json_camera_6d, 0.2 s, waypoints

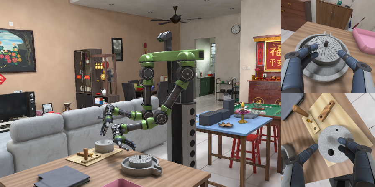R -297 322 2037, -24 90 -36, -39 26 89, 50, tips 0 -34 146, 12 33 147, -12 33 147. L -68 374 1709, 70 43 -57, -63 0 -78, 49, tips 0 34 146, 12 -33 147, -12 -32 147. Base. Camera 1502, -3 -99 -12
{"right": {"position": [-0.297, 0.322, 2.037], "rotation": [-0.892, -0.350, -0.286, -0.385, 0.257, 0.886], "gripper": 0.050, "thumb": [0.000, -0.034, 0.146], "index": [0.012, 0.033, 0.147], "middle": [-0.012, 0.033, 0.147]}, "left": {"position": [-0.068, 0.374, 1.709], "rotation": [0.331, -0.902, -0.275, -0.631, 0.005, -0.775], "gripper": 0.049, "thumb": [0.000, 0.034, 0.146], "index": [0.012, -0.033, 0.147], "middle": [-0.012, -0.032, 0.147]}, "base": [0.000, 0.000, 0.000]}

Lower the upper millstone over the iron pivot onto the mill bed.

{"right": {"position": [-0.295, 0.328, 2.089], "rotation": [-0.847, -0.475, -0.238, -0.456, 0.420, 0.785], "gripper": 0.050, "thumb": [0.000, -0.034, 0.146], "index": [0.012, 0.033, 0.147], "middle": [-0.012, 0.033, 0.147]}, "left": {"position": [-0.098, 0.372, 1.722], "rotation": [0.614, -0.729, -0.302, -0.451, -0.011, -0.892], "gripper": 0.049, "thumb": [0.000, 0.034, 0.146], "index": [0.012, -0.032, 0.147], "middle": [-0.012, -0.033, 0.147]}, "base": [0.000, 0.000, 0.000]}
